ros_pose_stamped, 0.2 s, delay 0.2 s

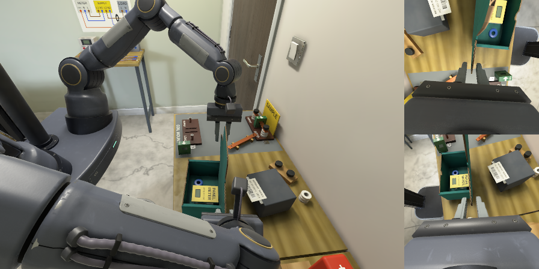R 575 -210 146, -1 67 -74, 100 1 0, 21. L 573 68 150, 0 -18 -98, -100 -2 1, 21. Base. Camera 527 -431 579, -3 77 -64, 100 6 1
right_pose: {position: {x: 0.5752, y: -0.2099, z: 0.1461}, orientation: {x: -0.657, y: -0.663, z: -0.252, w: 0.255}}
right_gripper: {position: 0.0213}
left_pose: {position: {x: 0.5733, y: 0.0682, z: 0.1501}, orientation: {x: 0.710, y: -0.698, z: 0.061, w: 0.065}}
left_gripper: {position: 0.0213}
base: {forward: 0.0000, left: 0.0000, turn_left: 0.000}

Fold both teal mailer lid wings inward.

right_pose: {position: {x: 0.5752, y: -0.2105, z: 0.1463}, orientation: {x: -0.657, y: -0.663, z: -0.252, w: 0.255}}
right_gripper: {position: 0.0152}
left_pose: {position: {x: 0.5730, y: 0.0684, z: 0.1503}, orientation: {x: 0.710, y: -0.699, z: 0.064, w: 0.062}}
left_gripper: {position: 0.0153}
base: {forward: 0.0000, left: 0.0001, turn_left: 0.000}
